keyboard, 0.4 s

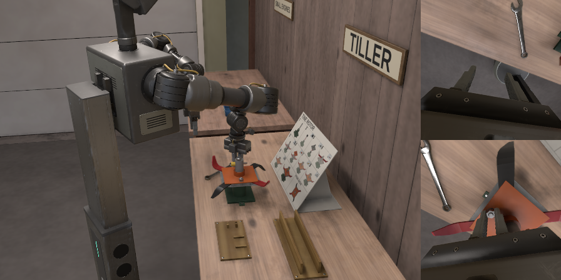R 86 863 1601, 0 100 0, 81 0 -58, 16. L -110 790 1840, 0 100 0, 22 0 -98, 64. Base. Camera 1808, -2 42 91, 100 4 0

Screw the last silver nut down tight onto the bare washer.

R> e48 x9
